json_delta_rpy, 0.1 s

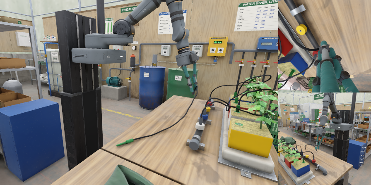R 596 156 137, 32 1 -95, -90 -29 -31, 14. Base. Camera 724 -691 320, -46 85 -25, 87 49 2

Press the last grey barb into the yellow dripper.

{"arm": {"position": {"x": 11.0, "y": -8.3, "z": 0.5}, "rotation": {"roll": -2.7, "pitch": -2.1, "yaw": 2.0}, "grip": 0.00}}
